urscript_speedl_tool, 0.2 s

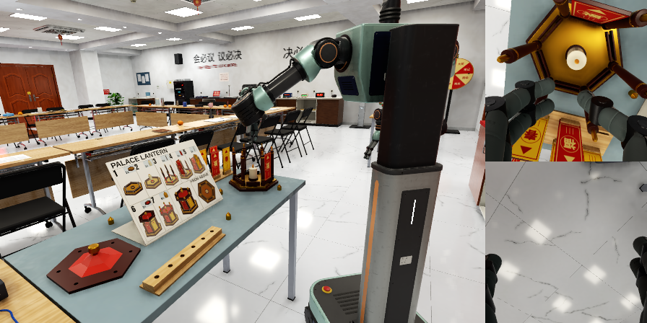R 762 421 1495, 0 100 0, -98 0 -18, 126, tips 0 -75 146, 12 74 147, -12 74 147. L 37 271 1326, 1 100 4, -36 4 -93, 22, tips 0 20 145, 12 -19 147, -12 -19 147. Base. Camera 1249, -1 28 96, 100 3 0

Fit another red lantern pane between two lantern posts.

speedl(in_tool([0.000, 0.000, 0.000, 0.00, 0.00, 0.00]), a=5) # right
rq_move(0) # right
set_thumb([0.000, 0.000, 0.000]) # right
set_index([0.000, 0.000, 0.000]) # right
set_middle([0.000, 0.000, 0.000]) # right
speedl(in_tool([-0.046, -0.008, -0.011, 0.03, 0.07, 0.72]), a=5) # left
rq_move(210) # left
set_thumb([0.000, 0.000, 0.000]) # left
set_index([0.000, 0.000, 0.000]) # left
set_middle([0.000, 0.000, 0.000]) # left
set_base([0.000, 0.000, 0.00])
